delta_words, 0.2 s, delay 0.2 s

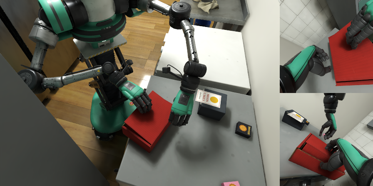R 17 625 410, 33 90 -28, 70 -44 -56, 54, tips 15 14 125, 21 82 125, 4 84 125, -12 79 122, -28 80 109. L 147 616 346, -2 100 1, 38 0 92, 26, tips 15 -27 124, 21 -67 126, 4 -67 125, -12 -68 122, -28 -70 109. Base. Camera 720, 0 79 61, 100 0 0

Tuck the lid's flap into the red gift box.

R left 30 up 38 near 44 tipaway 3 ccw 1 tipleft 1 open 2t500497500i501500500m500498501r500504500l500504500 L left 41 up 23 away 75 tipaway 2 ccw 10 tipleft 3 open 1t500500500i501500499m500501500r500500500l500500500 B500500500
